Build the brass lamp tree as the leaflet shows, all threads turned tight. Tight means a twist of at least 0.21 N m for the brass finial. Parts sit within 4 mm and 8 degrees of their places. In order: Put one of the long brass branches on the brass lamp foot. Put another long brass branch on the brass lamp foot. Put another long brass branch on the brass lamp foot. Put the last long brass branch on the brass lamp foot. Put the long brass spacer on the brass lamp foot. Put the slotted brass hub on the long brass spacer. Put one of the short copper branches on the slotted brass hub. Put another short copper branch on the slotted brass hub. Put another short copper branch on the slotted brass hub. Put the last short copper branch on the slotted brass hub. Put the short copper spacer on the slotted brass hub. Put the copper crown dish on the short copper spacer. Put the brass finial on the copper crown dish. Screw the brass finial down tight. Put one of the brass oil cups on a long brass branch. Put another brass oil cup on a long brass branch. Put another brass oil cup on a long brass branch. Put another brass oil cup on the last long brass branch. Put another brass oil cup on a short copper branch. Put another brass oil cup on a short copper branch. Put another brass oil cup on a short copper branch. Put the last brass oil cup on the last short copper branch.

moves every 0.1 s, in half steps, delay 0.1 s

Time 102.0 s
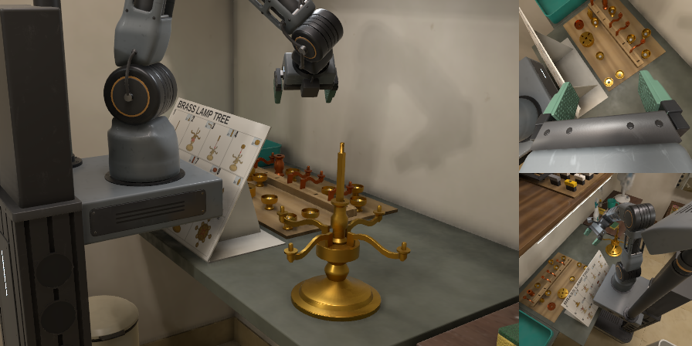C516 R519555584487566574598499518094e458472555

R455538623498454500500
R453544620498454500500
R452550618500454500500
R450558614500456498500
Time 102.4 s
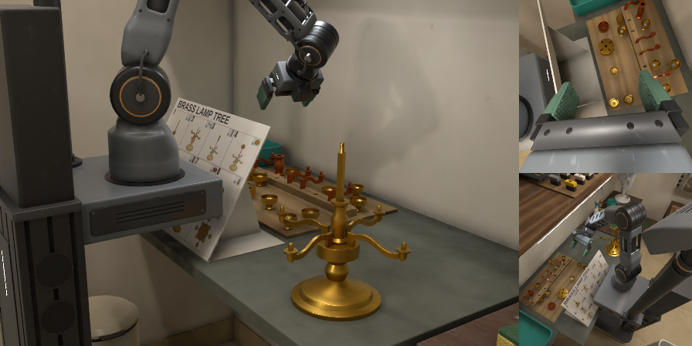C516 R510563608464568564587500549094e466474562

R449564609498458498500
R450570604498458498500
R450578600500458498500
R452588592500460498500
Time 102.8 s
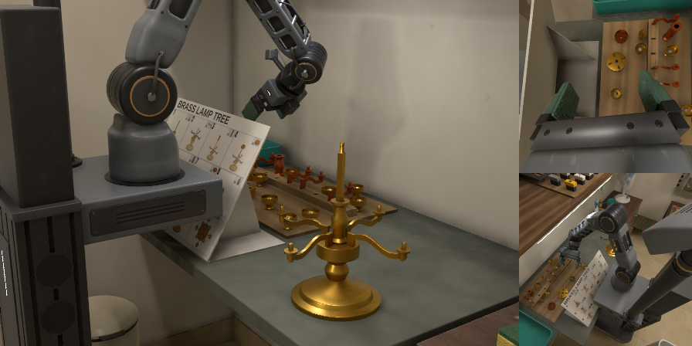C516 R501575628449569551571499571094e474478572

R452594586498462498500
R456604576498464498500
R462612565500466498500
R468618550500472498500
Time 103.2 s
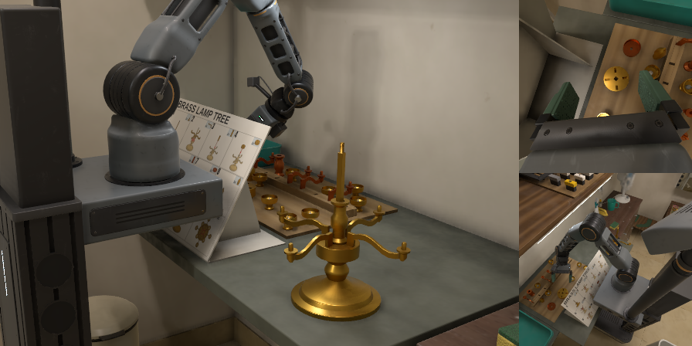C516 R491598646437570533546500589094e485495595

R476616535500476498500
R485596518500482500500
R495570507500488500500
R500536500
